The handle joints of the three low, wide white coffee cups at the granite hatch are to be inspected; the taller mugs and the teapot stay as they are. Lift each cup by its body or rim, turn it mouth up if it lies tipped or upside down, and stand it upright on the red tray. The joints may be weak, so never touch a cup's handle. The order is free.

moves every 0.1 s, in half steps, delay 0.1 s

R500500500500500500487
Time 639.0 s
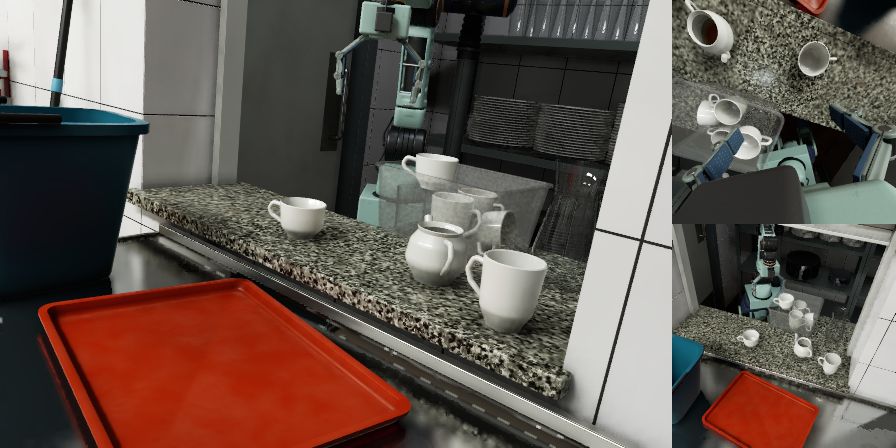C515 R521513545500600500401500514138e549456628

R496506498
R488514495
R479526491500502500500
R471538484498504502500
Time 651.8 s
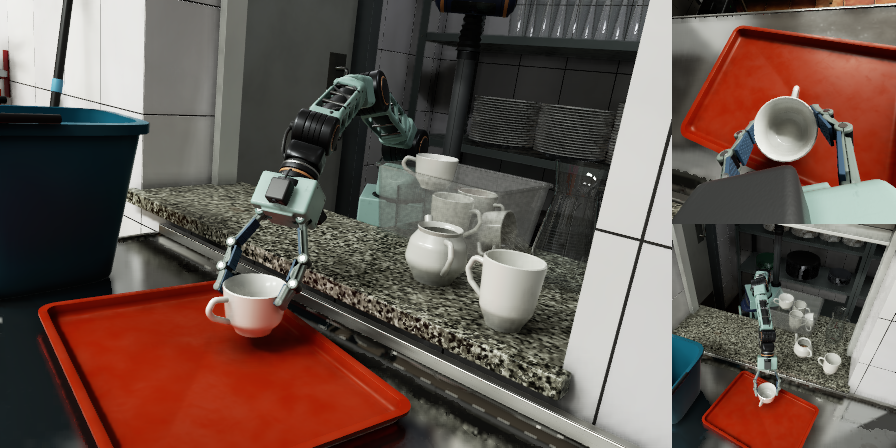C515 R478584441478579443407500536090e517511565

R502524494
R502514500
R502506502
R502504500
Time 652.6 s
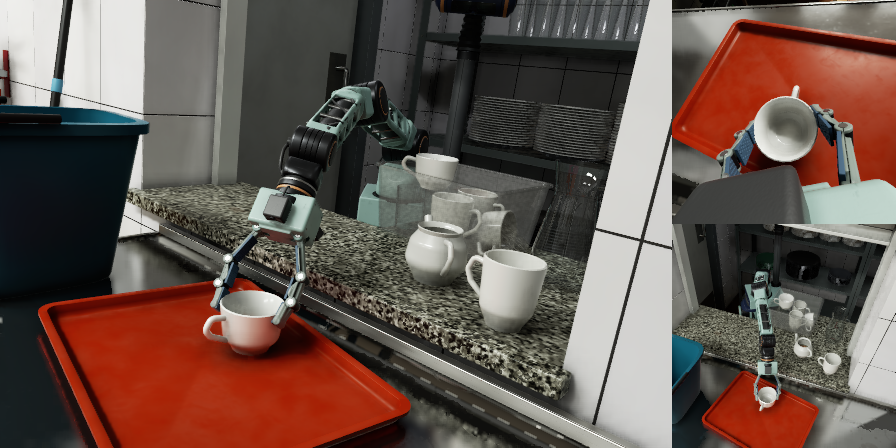C515 R478588440478579442406499535090e517516563

hold
hold
hold
hold
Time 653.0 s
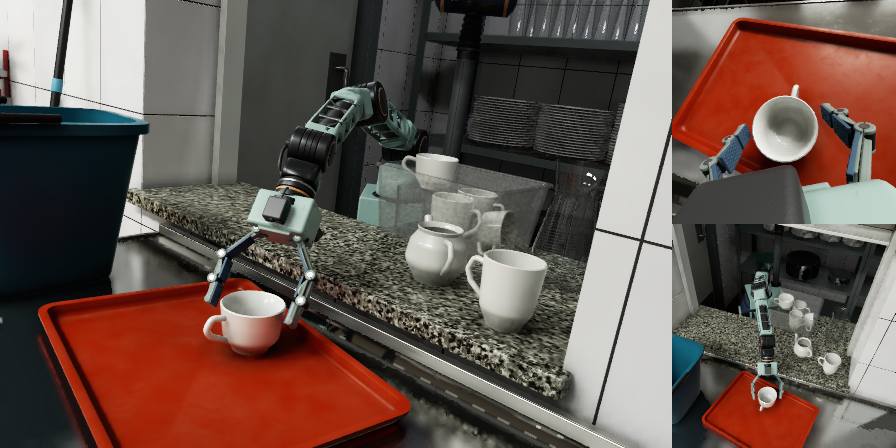C515 R478589440479579442406500535118e516517563

hold
R500498500
R502490504
R504478508
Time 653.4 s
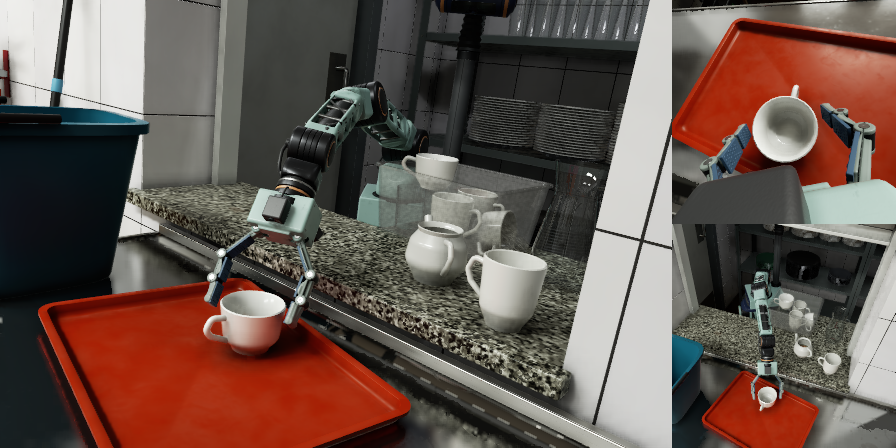C515 R478589440479579442406500535118e516517563

R509460515502498500503e495466518
R517440523504494502500
R526424534508490504500
R541414545512486505500
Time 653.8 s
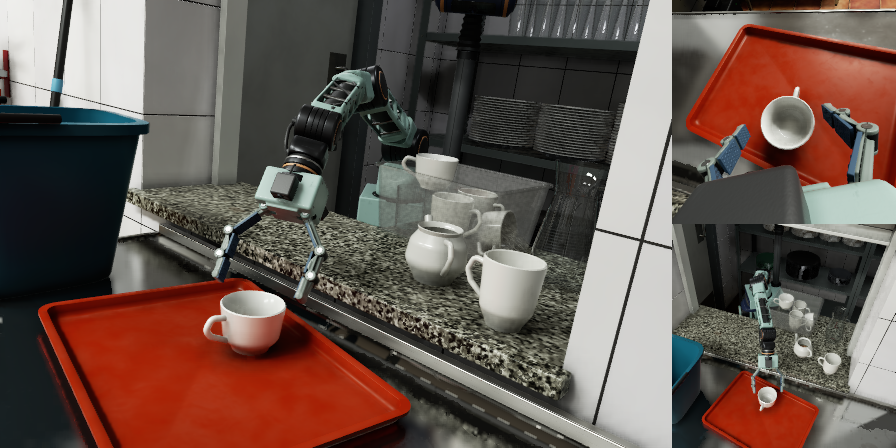C515 R481578444479580443405498532121e516508567

R555412553516482505500
R564414560518478507500
R574422565520478507500
R582432569520478507500
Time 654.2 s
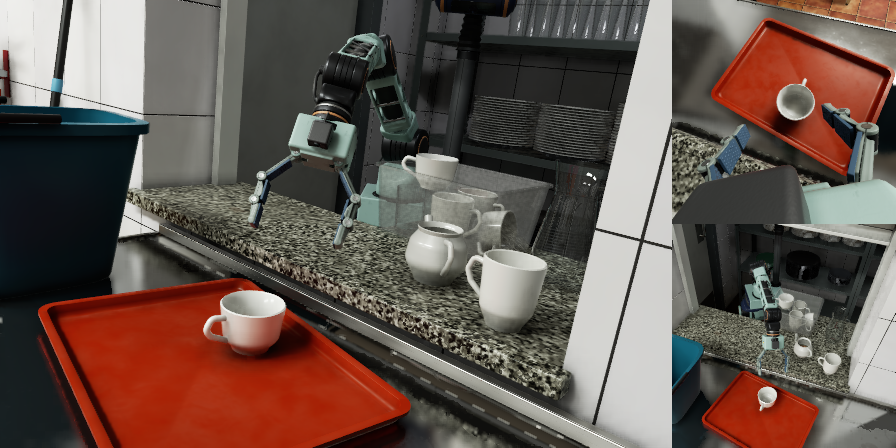C515 R493559456483584449402490517121e520491576

R584442571520478507500
R588446573520476507500
R592452576520476505500
R594458576520478505500
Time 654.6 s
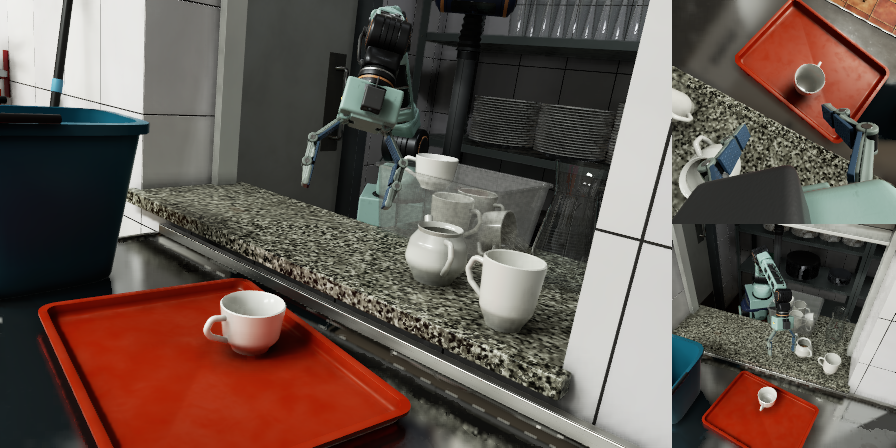C515 R512546471485589458401483498121e527477587

R596464576520478507500e532464542
R598468576520478507500
R597474578520478507500
R601476578520476505500
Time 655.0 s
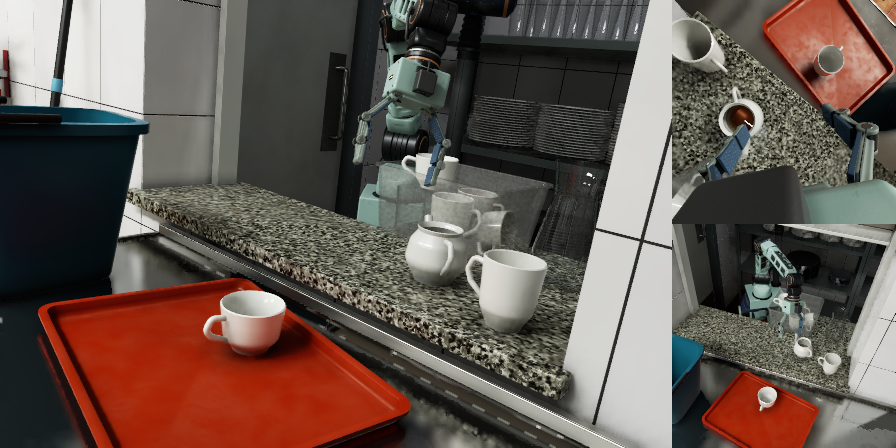C515 R532539488486593467404478480121e534468598

R601480580520476505500
R599486578520478507500
R601492578520478507500
R603496578520478507500
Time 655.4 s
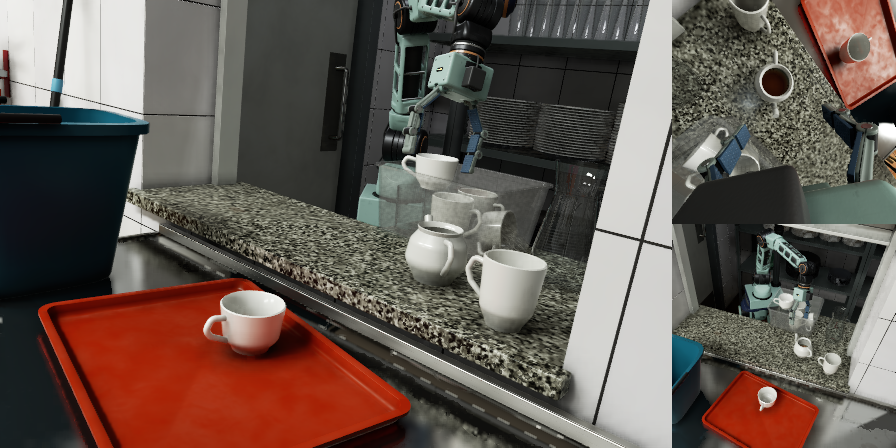C515 R553535505485596477411477461121e543462606

R603502580520476507500
R601508578520478507500
R598518574520478507500
R596528570520478505500
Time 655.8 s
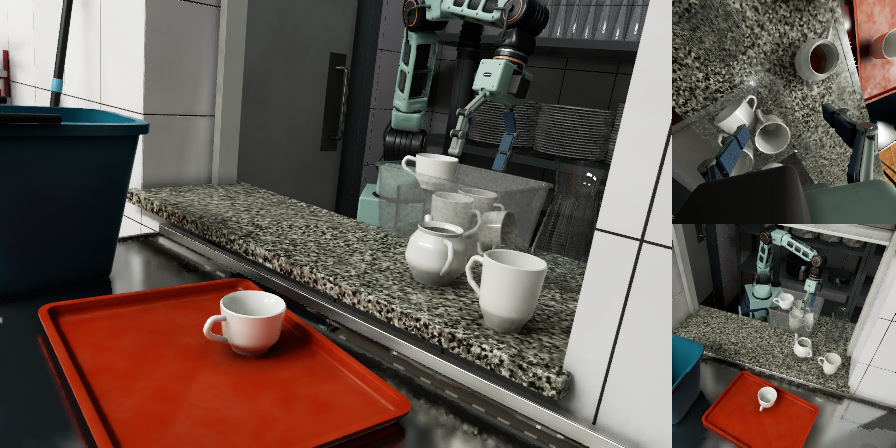C515 R575535522482597487420478444121e549460611

R588538565518480505500
R575542553514484505500
R556540537510490503500
R537532524506494500500
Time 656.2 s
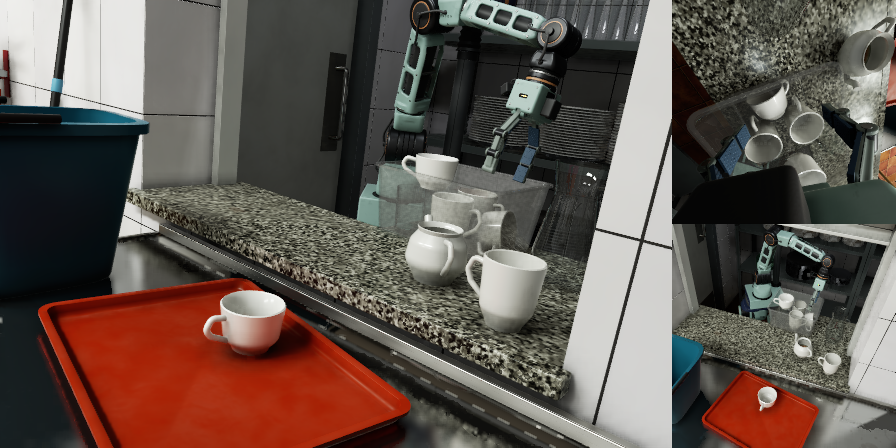C515 R593543536478598495430481431121e554461608

R517520513
hold
R502500500
hold
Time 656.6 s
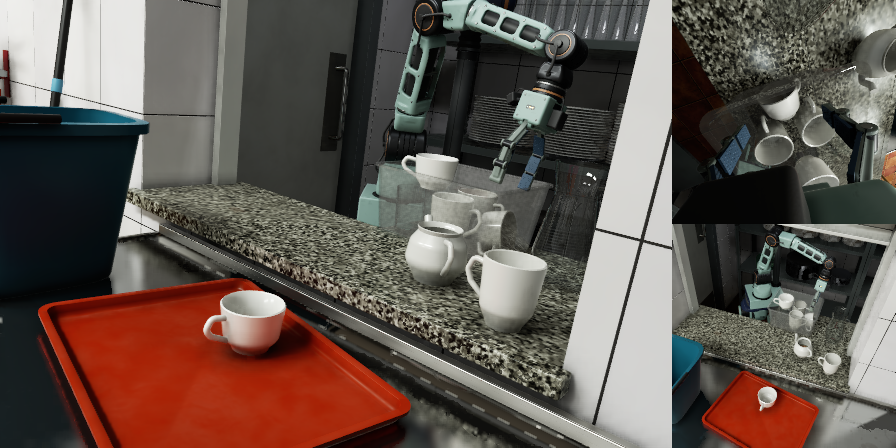C515 R597547538478598496431482430121e555462607

hold
R504500494500500498497e493504490
R511502489500498494500
R513510485502498492500
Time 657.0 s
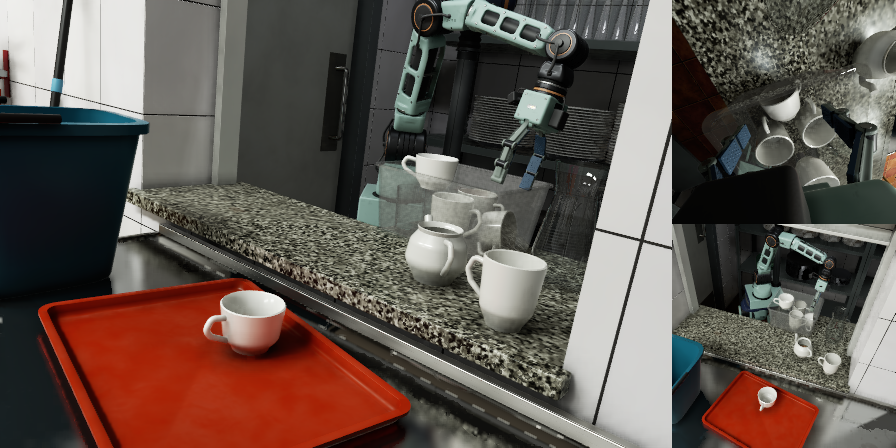C515 R597547537480598496431483429118e555462606

R515518485502498492500
R509534487
R503550490500500496500
R496560494
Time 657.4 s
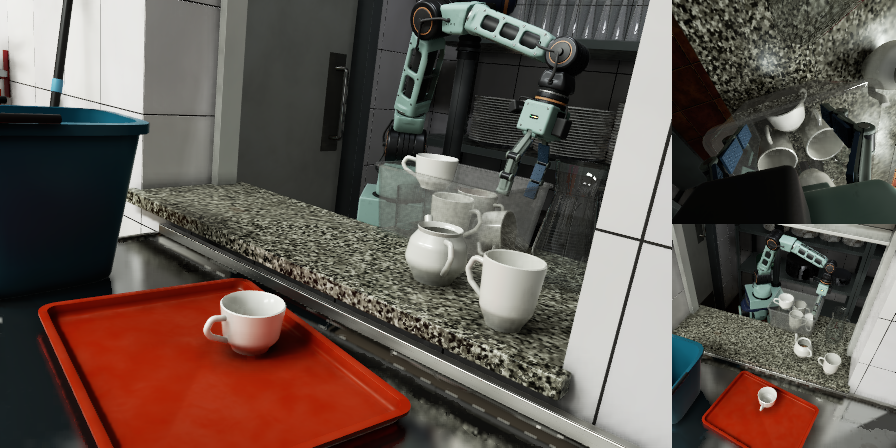C515 R600553534484599497431487428118e554464601

R490564495
R492560498
R492552498
R494538498
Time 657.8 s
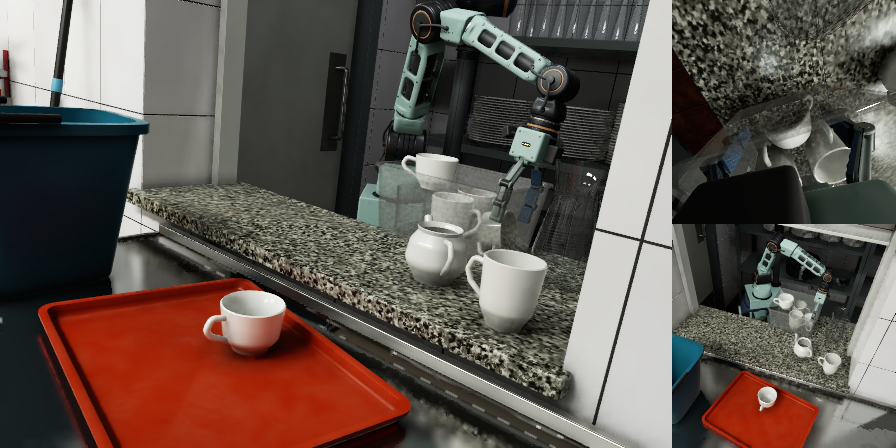C515 R598566534485599498431488428118e554466597

R496526500
R498516500
R498510500
hold
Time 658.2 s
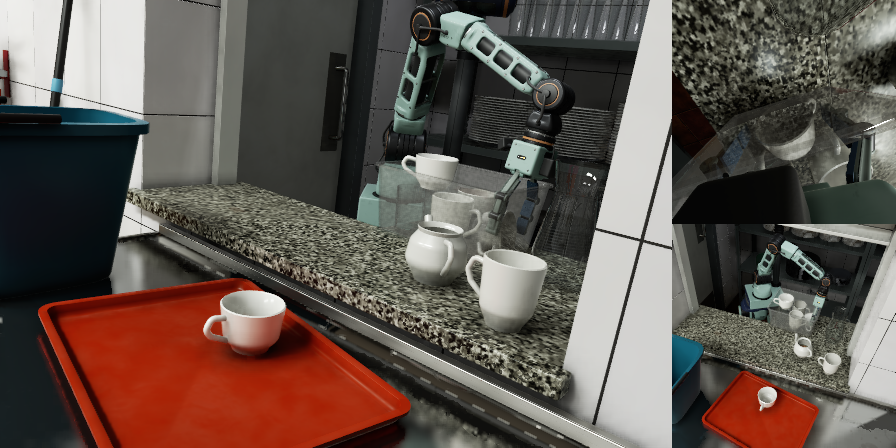C515 R598571533485599498431488428118e553467595

hold
hold
R500500500500500500460
R500500500500500500460
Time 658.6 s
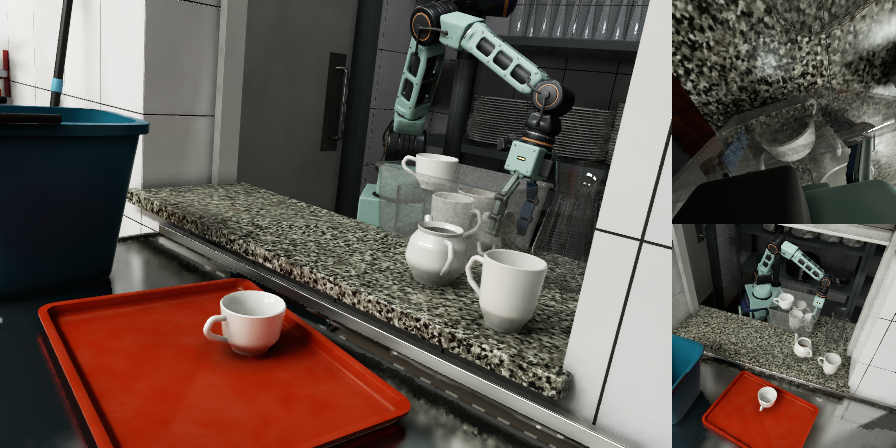C515 R598572533485599498431488428118e553467595

R500500500500500500460
hold
hold
hold
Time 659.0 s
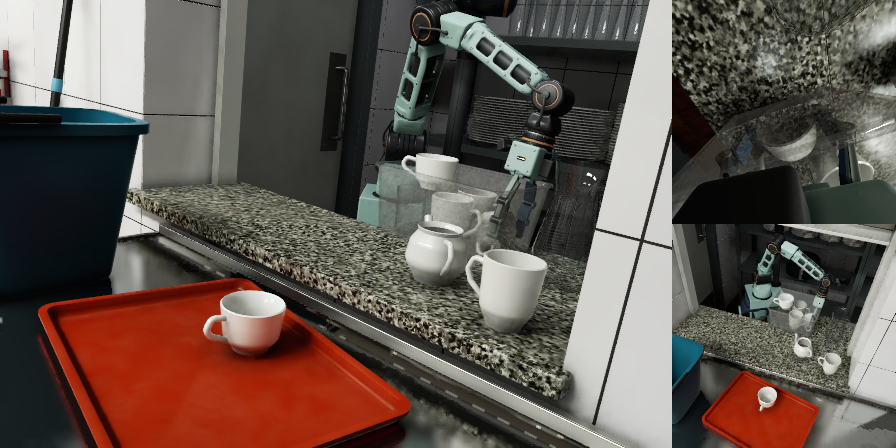C515 R598572533485599497431488428094e553467595

hold
hold
R500498498
R500492498
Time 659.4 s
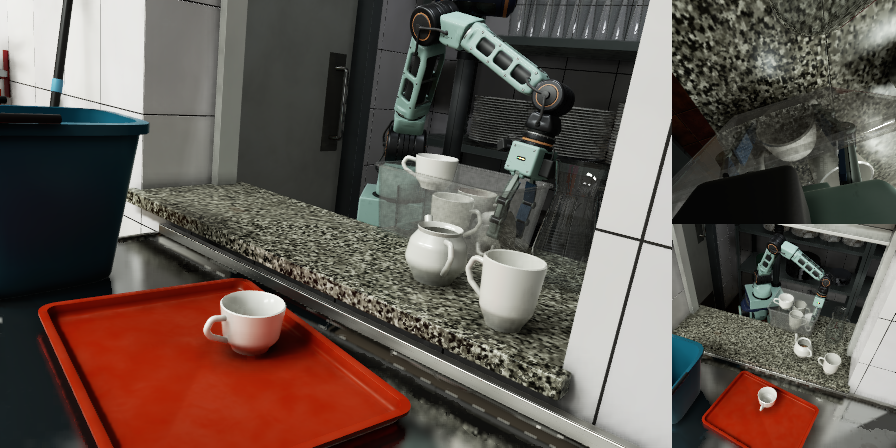C515 R598572533485599498431488428094e553467595

R498478498
R498462498
R500444496
R500428492
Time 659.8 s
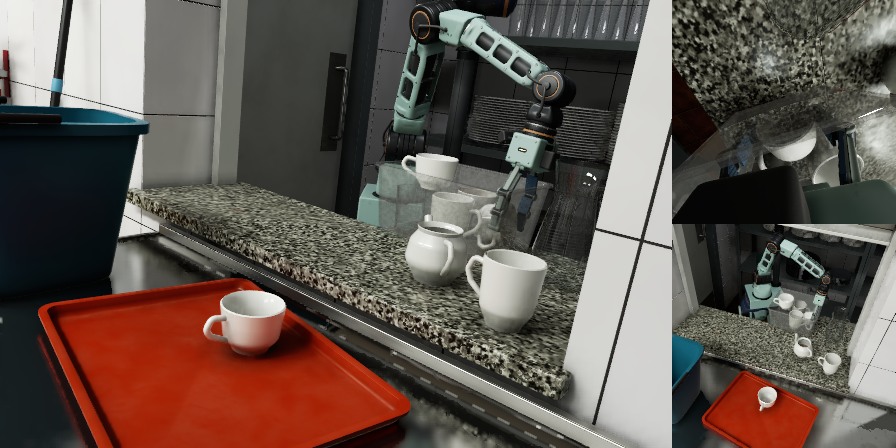C515 R597566533485599497431488429094e553466597

R499418490
R499414490
R499412490
R499410490
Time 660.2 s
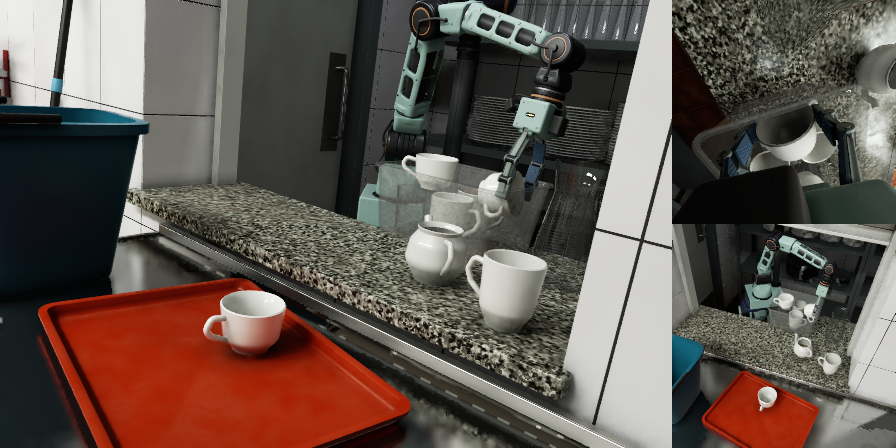C515 R597548530485599497431488429094e553464600

R498416492
R498428492e500502494
R498444494e498504492
R498462494
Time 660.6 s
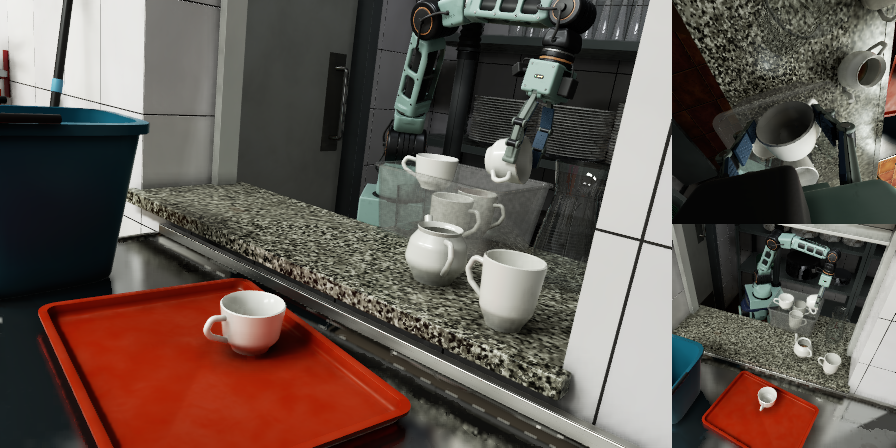C515 R597531528485599497431488429094e554464601

R500480498
R500492500
hold
hold
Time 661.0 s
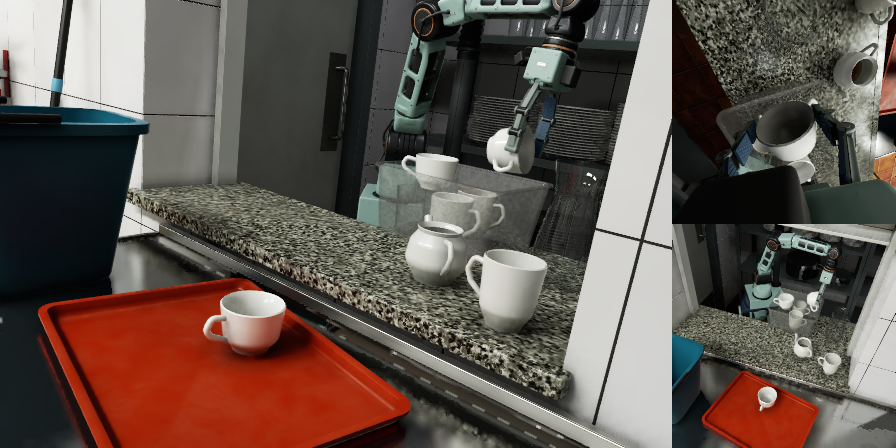C515 R597527528485599497431488429094e554465600

hold
R488494493498502500500
R471490486494504498500
R445486477488506493500
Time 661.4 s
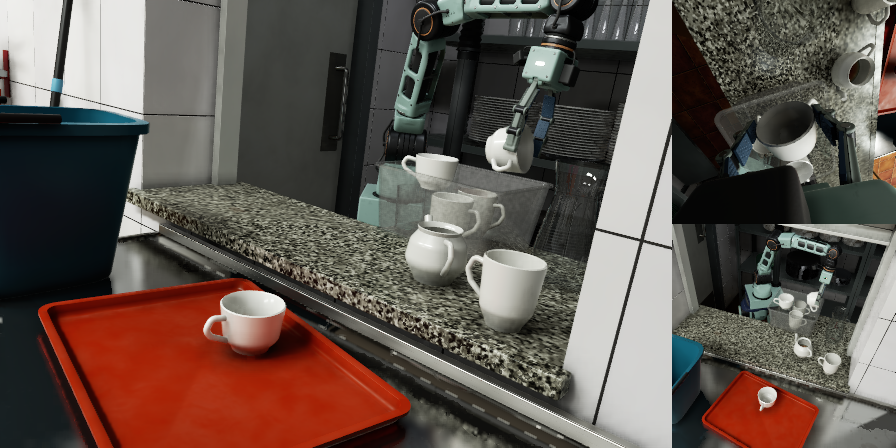C515 R595526527485599496430487429094e554464600

R424484467483508491500
R404486458479510491500
R393492451479512489500
R385500449477514489500
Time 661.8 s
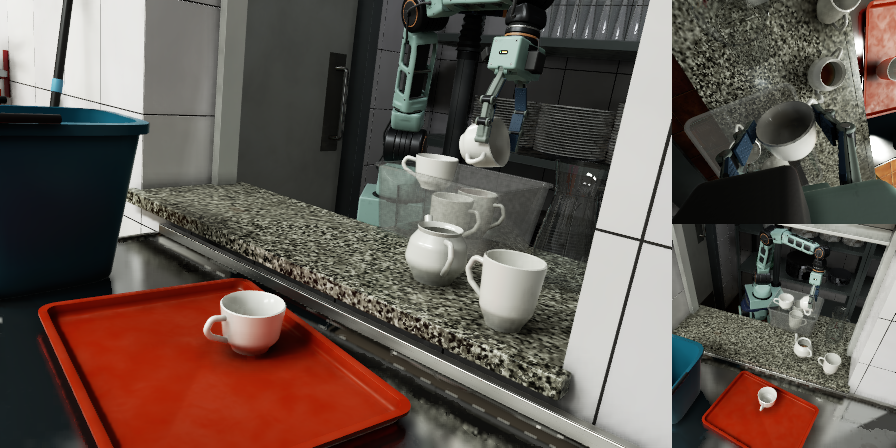C515 R577524519492598484425483436094e549460610

R383508449475514488500
R387512451475514490500
R387518449477514491500
R387524449477514489500
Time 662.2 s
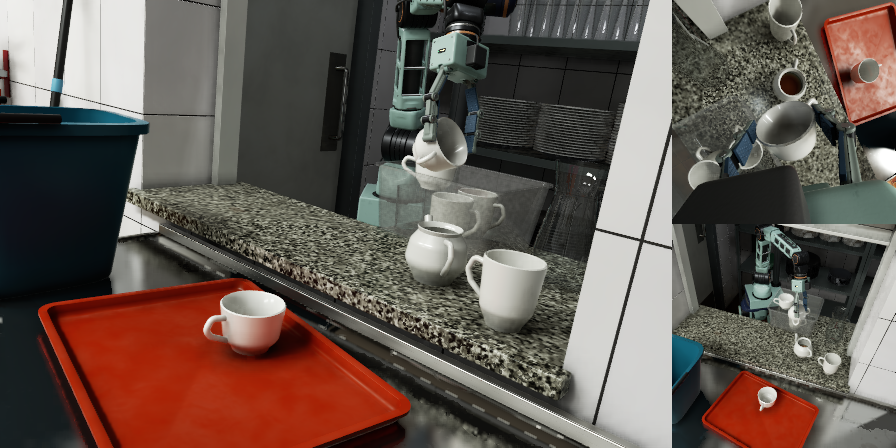C515 R552526507499594466417480448094e544458618

R387526449475514488500
R389528449475514488500
R387532449475514488500e449514487
R387536449477514489500e439518484
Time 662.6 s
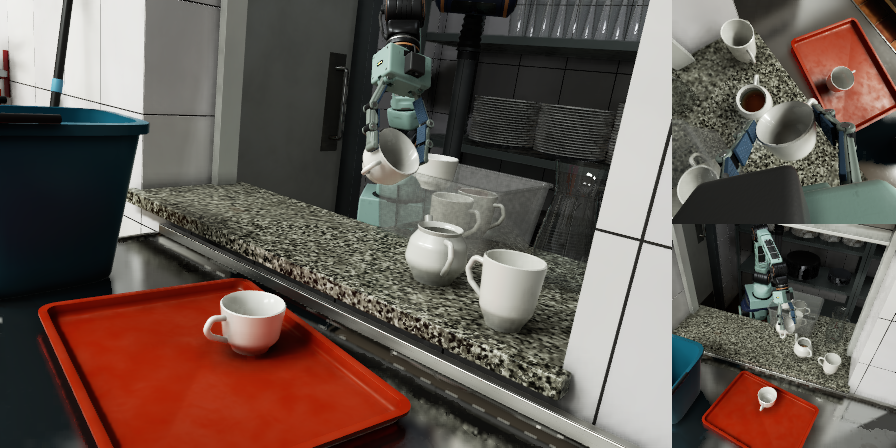C515 R527532496503586450410480460094e538459618

R389536449475514488500
R393538449475514488500
R391542449475514488500
R393542449475514488500
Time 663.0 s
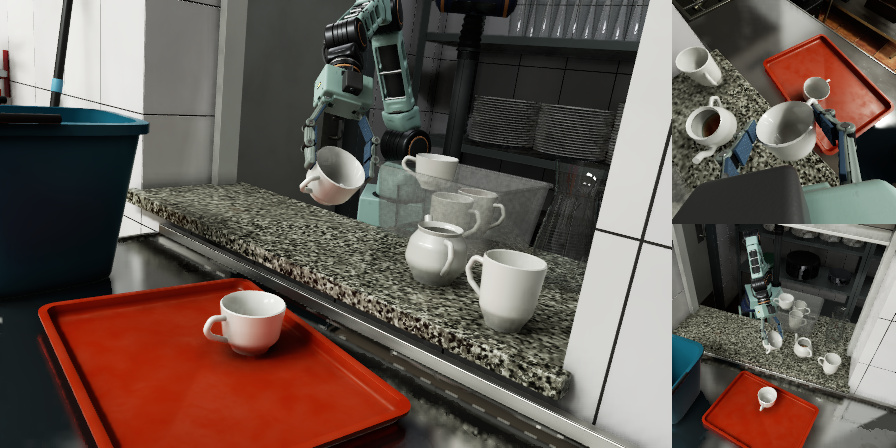C515 R503541485505575434405483474094e523464614

R395544450475514486500
R395546450475514486500
R393548449475512486500
R397550450475512488500
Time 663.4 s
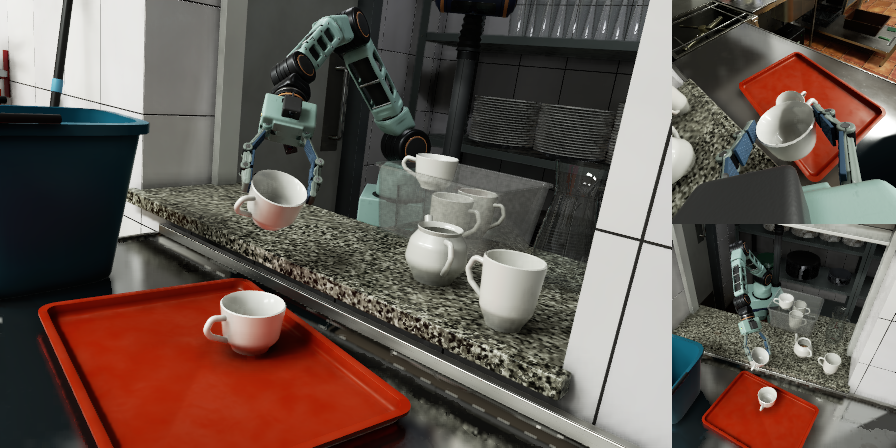C515 R479550474504562421402489486094e503476610

R397552452475514488500
R401554450475514486500
R403556450475512486500
R403562450475512488500
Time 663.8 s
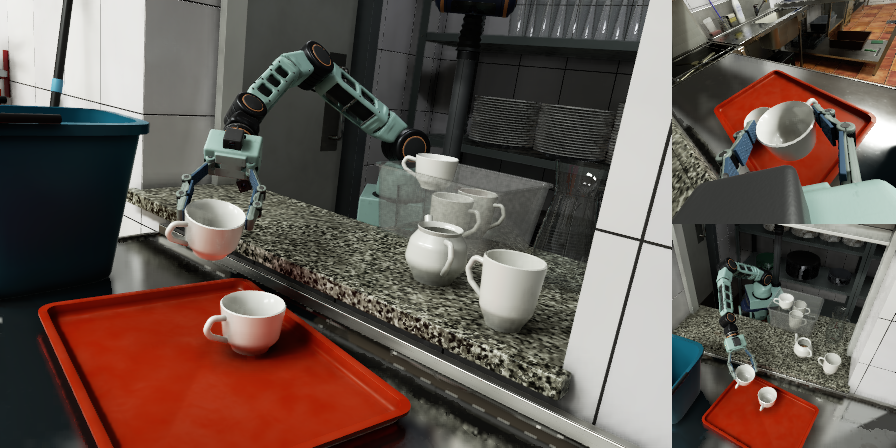C515 R456562464501546411400497498094e483499607

R407564454475514488500
R418566459479512489500
R434568466485508491500
R453568475490506495500
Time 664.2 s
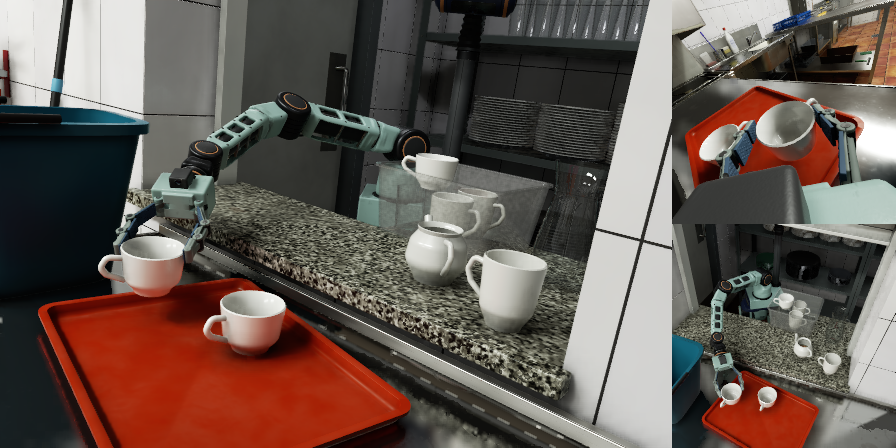C515 R435576455496532405400506506094e473530601

R475558482494504498500
R493542490
R500530494
R504516498
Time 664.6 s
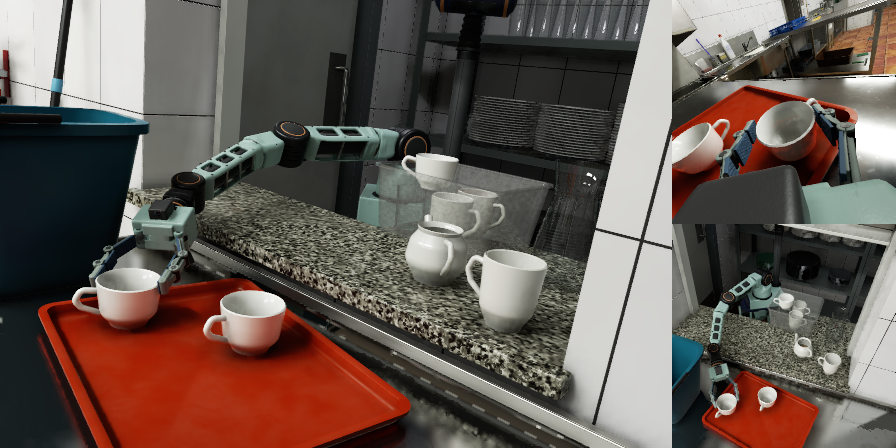C515 R429587452494528404401508508094e475546594

R504518498
hold
R506518498
R506518498502498502500
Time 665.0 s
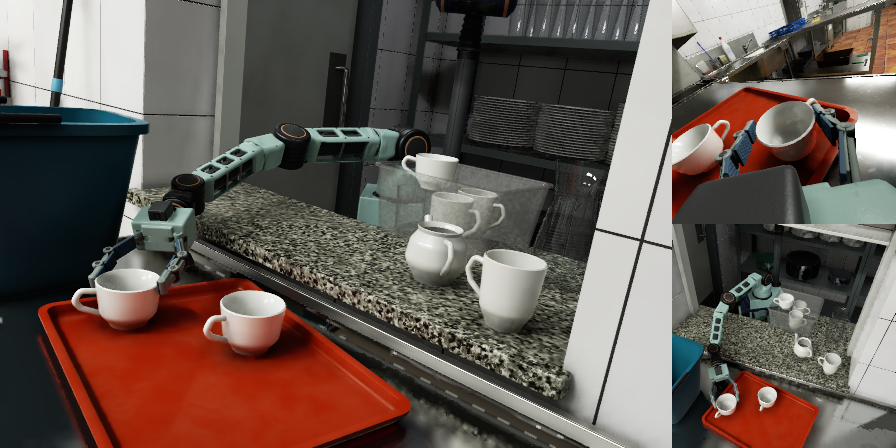C515 R429587452494528404401508509094e475548594

hold
hold
R506516498
R506514498
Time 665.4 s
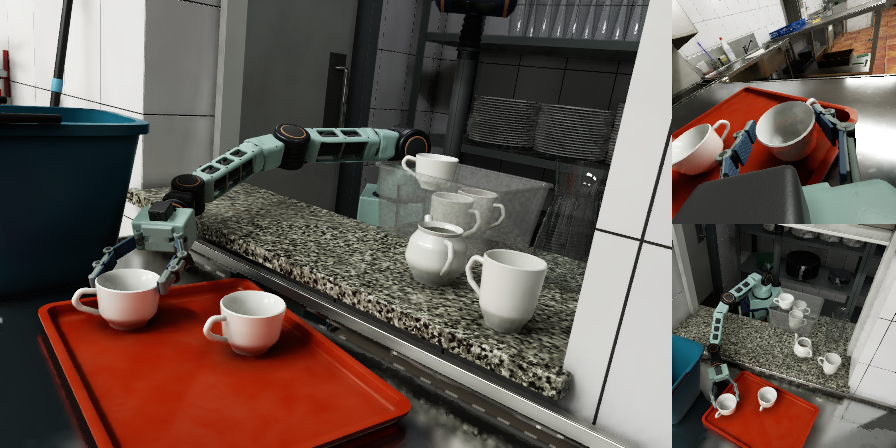C515 R429587453494527404401508509094e475548594

R506510498
R506508498502498500524
R504504498
R504498498
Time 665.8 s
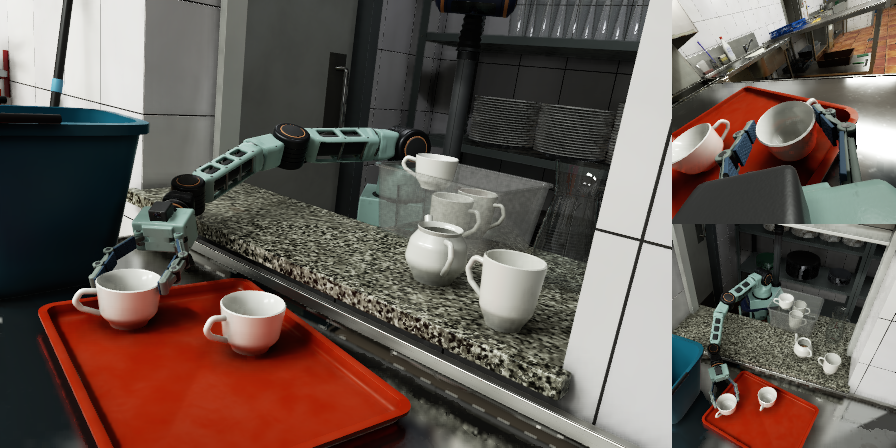C515 R430588453494528404401508508098e475548594

R504480498
R506468500500500500509
R520452501
R540438502
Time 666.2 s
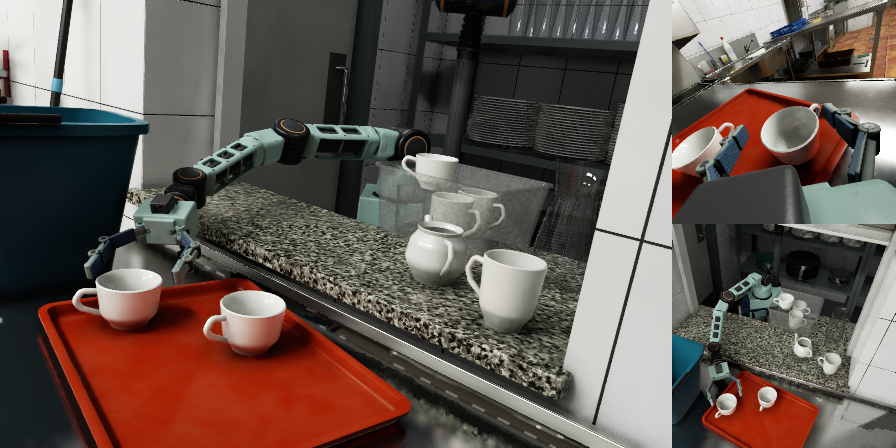C515 R431582452495528404401508508124e475545595

R564434510
R583436519502500500500
R596442534
R604448544
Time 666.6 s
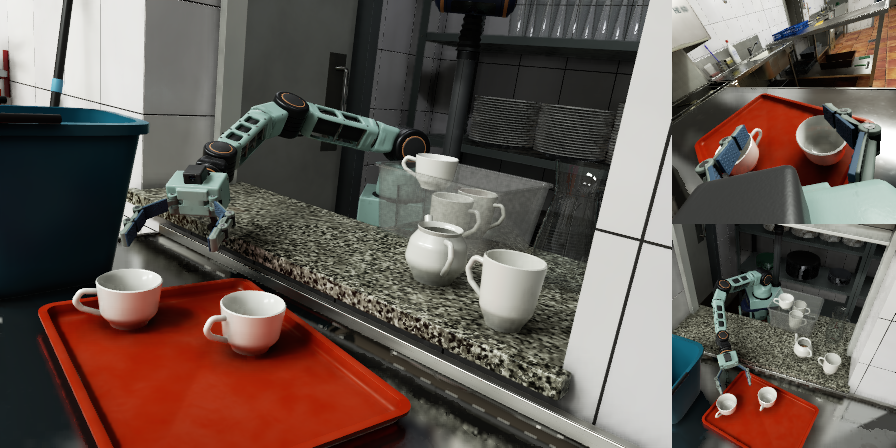C515 R446568455494528404401508509124e472530603

R605452550502504498500
R605454556504508494500
R604456562507516490500
R600458566511526489500e559378524
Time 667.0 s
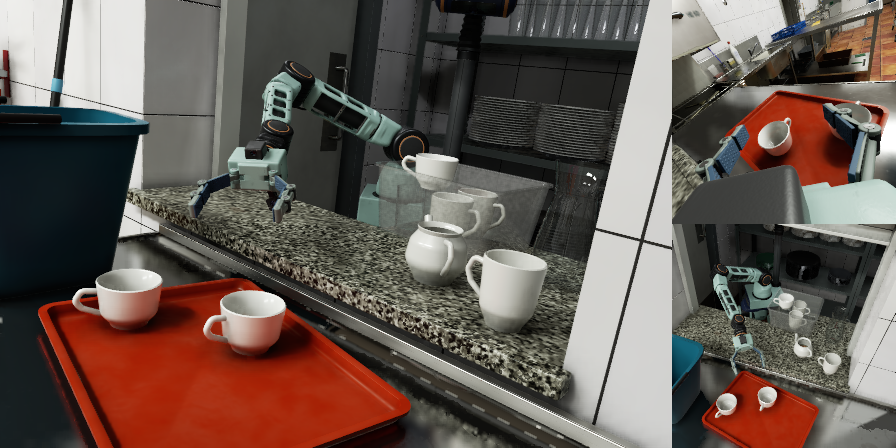C515 R468557468489530405402510514124e472511616

R600460568513534485500
R598460572515542481500
R598462576517544479500e638366496
R599462578517546479500e644386503
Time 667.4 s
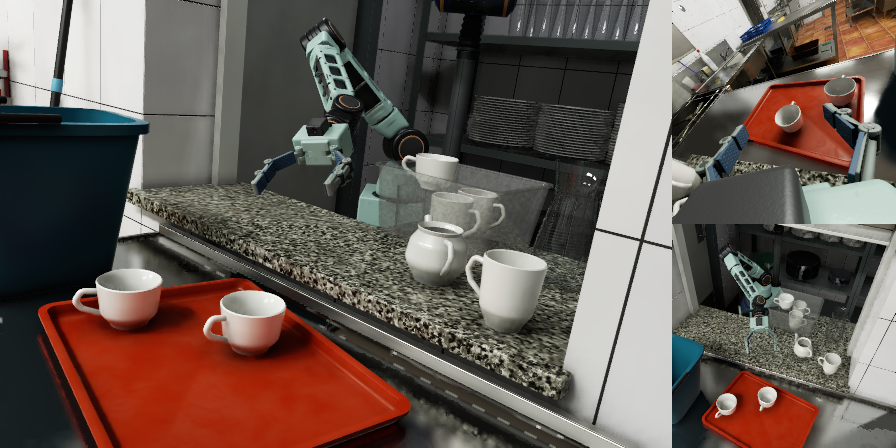C515 R489548483469541414411518542124e489484620

R595464578517546481500e636412506
R597464578517546481500e620434509
R599466580517544479500e598454510
R599468582517544479500e576470507
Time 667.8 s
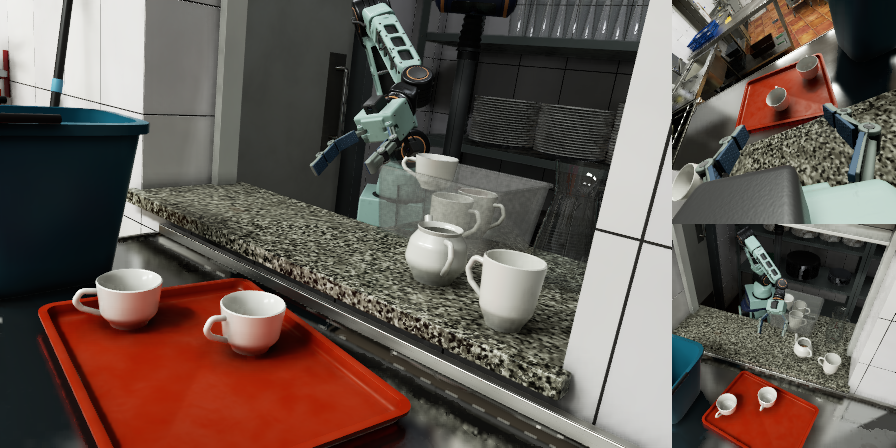C515 R509541502449556435433522571124e518464622

R599470584517544479500e560482500
R601470584517546477500
R599472586517546477500
R599474588517546479500
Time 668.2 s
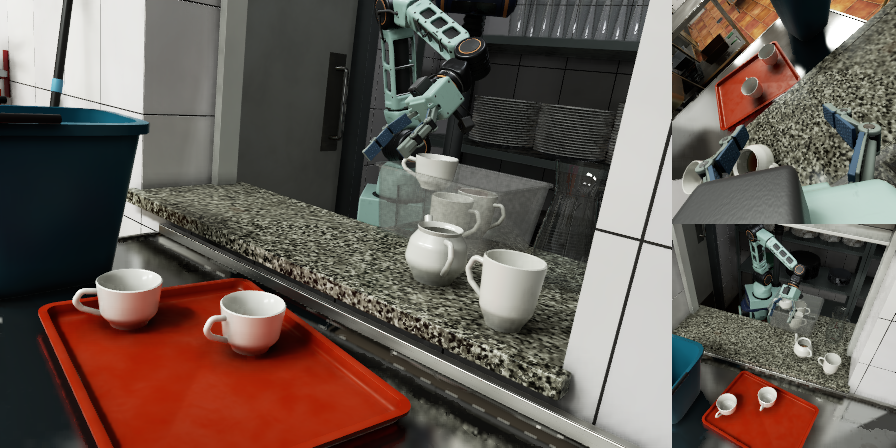C515 R529535521441571462465520591124e532459623

R597476588517544479500
R599478590517544477500
R595484592515544479500
R593490594515542481500
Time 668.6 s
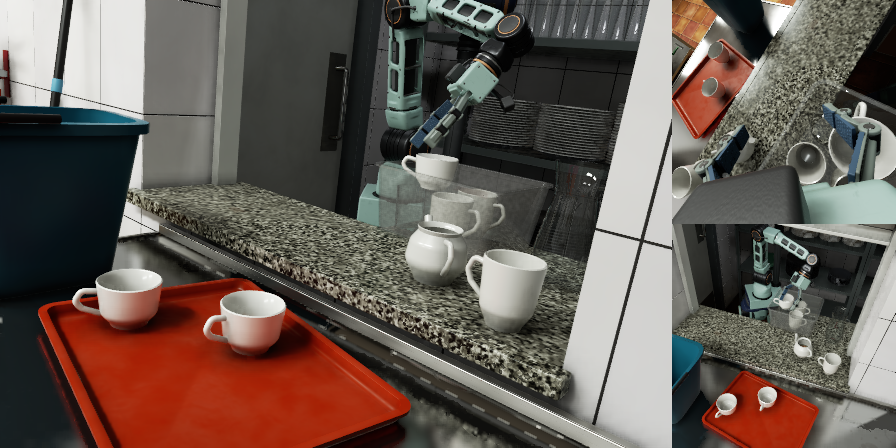C515 R549530541444583490499511599124e539458620

R581494585513536483500
R568500570511528485500
R549504551509518491500
R532506532504510494500
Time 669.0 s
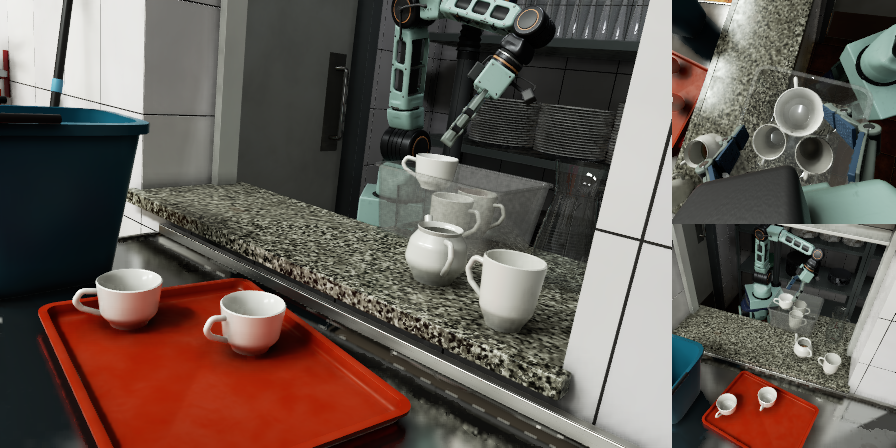C515 R565530559453587510523502597124e543458620

R517504515
hold
hold
hold
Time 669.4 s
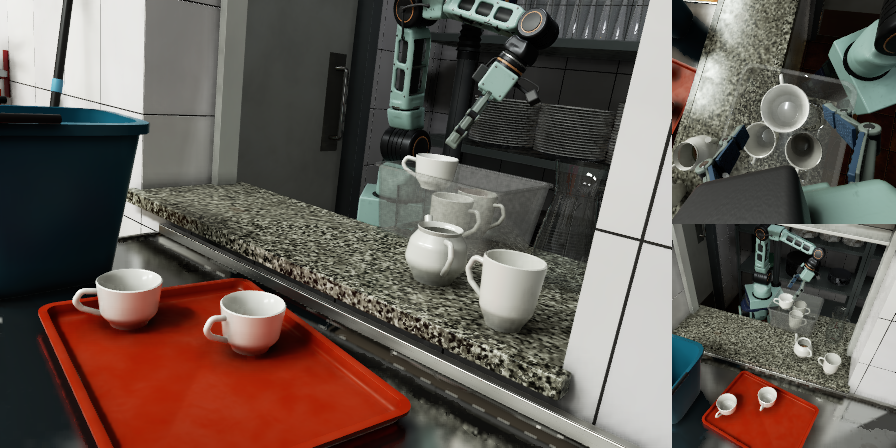C515 R568530562454588512526500596124e545457621

hold
hold
R494506502
R488516505
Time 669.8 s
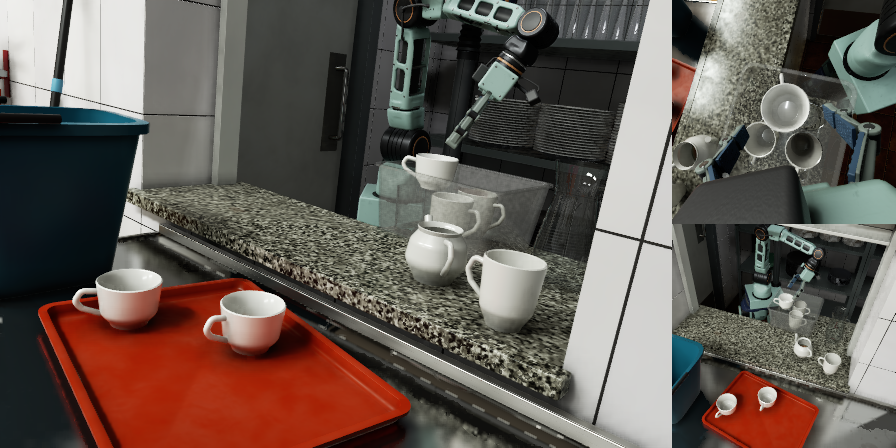C515 R568530562454588512526500597124e545457621

R481528509e501496518
R475536509
R473540508
R478536507e491500509
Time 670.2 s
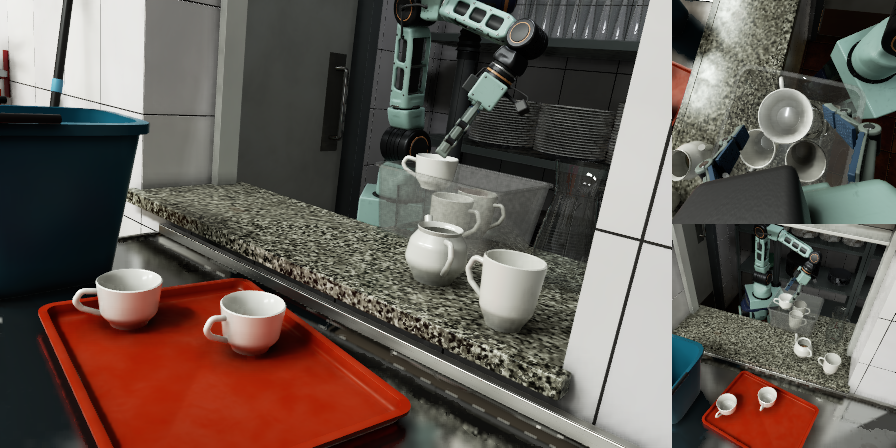C515 R563537564454588512526500596124e545456625

R484526505e476504495
R490516501e477504491
R496508500e486502495
R500502500
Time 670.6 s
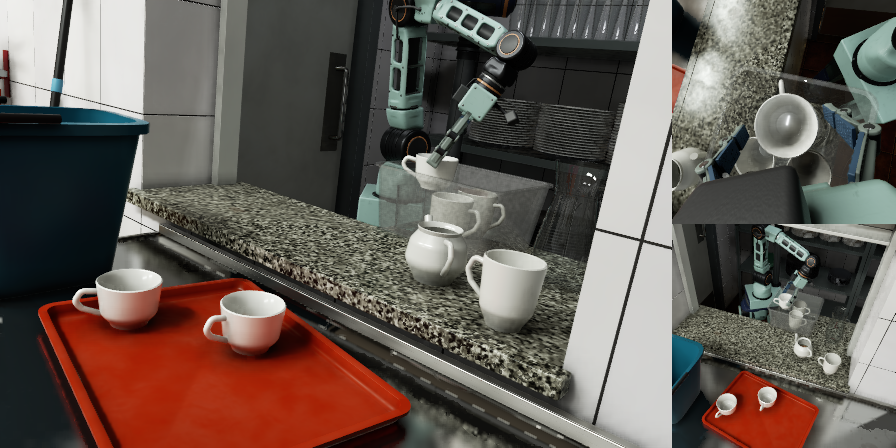C515 R560542565455588512526500597124e542457625

hold
hold
R500500500500500500460
R500500500500500500460
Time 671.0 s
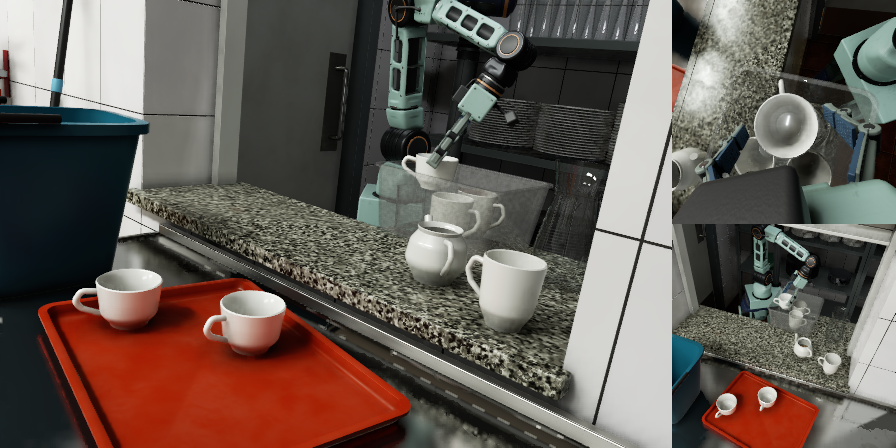C515 R560542565455588512526500597123e542457625

R500500500500500500460
R500500500500500500460
R500500500500500500471
hold
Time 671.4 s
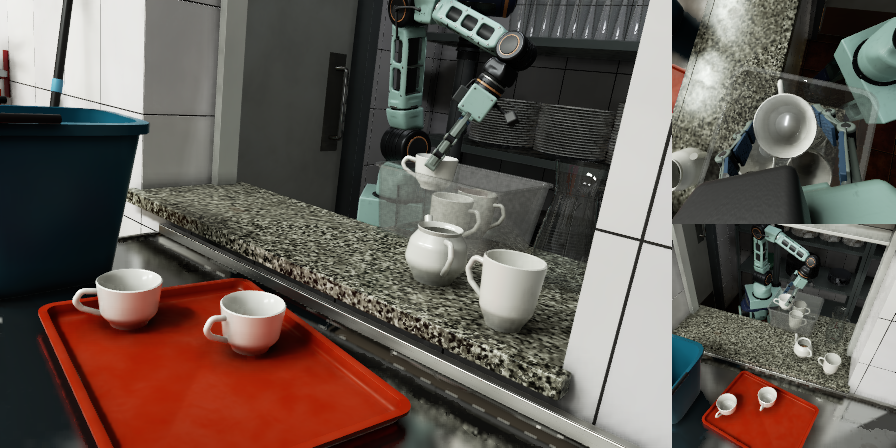C515 R560542565454588512526500597094e542457625

hold
hold
hold
R500496500
